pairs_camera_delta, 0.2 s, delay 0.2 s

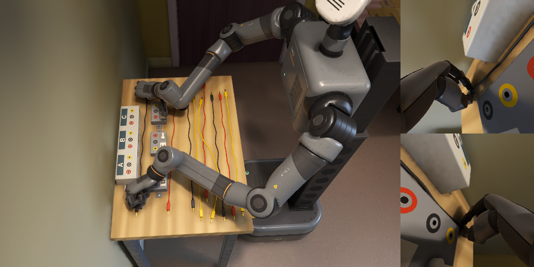R -238 -171 1497, -9 -3 100, -98 -20 -9, 0, tips 14 36 123, 24 57 125, 6 44 71, -13 40 62. L -223 257 1223, -6 92 38, 97 -4 25, 0, tips 16 -37 122, 25 -59 123, 6 -44 66, -13 -41 58. Base. Camera 1187, 1 -54 -84

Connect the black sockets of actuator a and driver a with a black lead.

R: position x=+1 y=-2 z=-3 rotation rx=-1.0 ry=+0.0 rz=-0.1 thumb thumb_x=+6 thumb_y=+15 thumb_z=-5 index index_x=-1 index_y=-16 index_z=-7 middle middle_x=+0 middle_y=+0 middle_z=-3 ring ring_x=+0 ring_y=+0 ring_z=-3 | L: position x=+0 y=-3 z=-2 rotation rx=+1.0 ry=+0.0 rz=+0.0 thumb thumb_x=+2 thumb_y=-10 thumb_z=-3 index index_x=-1 index_y=+11 index_z=-4 middle middle_x=+0 middle_y=-1 middle_z=-3 ring ring_x=+0 ring_y=-1 ring_z=+0 | base forward=+0 left=+0 turn_left=+0.0
